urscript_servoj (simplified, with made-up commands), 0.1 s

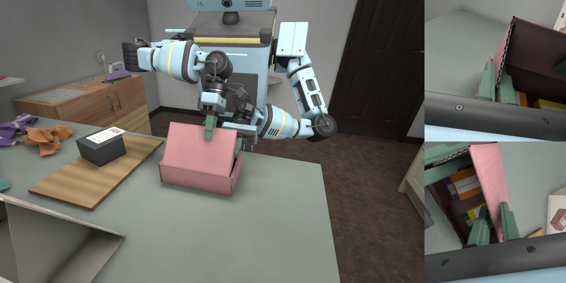R joints 115 6 -92 92 66 -88 -2, 531 41 1002, 45 -2 -89, 89 -2 45, 16. L joints 55 30 -65 123 -32 -82 75, 525 117 955, 98 5 -20, 6 -100 5, 4. Torso joints 444. Base. Camera 1070 211 1305, -83 -25 -49, -28 96 -1
right: servoj([2.0089, 0.1116, -1.6046, 1.6123, 1.1499, -1.5305, -0.0329])
right: rq_move(217)
left: servoj([0.9649, 0.5223, -1.1424, 2.1515, -0.5514, -1.4323, 1.3139])
left: rq_move(247)
set_torso([0.444])
set_base([0.000, 0.000, 0.0000])

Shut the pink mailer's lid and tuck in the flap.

right: servoj([2.0061, 0.1111, -1.6068, 1.6125, 1.1488, -1.5282, -0.0311])
right: rq_move(218)
left: servoj([0.9340, 0.5353, -1.1461, 2.2340, -0.5683, -1.4866, 1.2870])
left: rq_move(226)
set_base([0.000, 0.000, 0.0002])
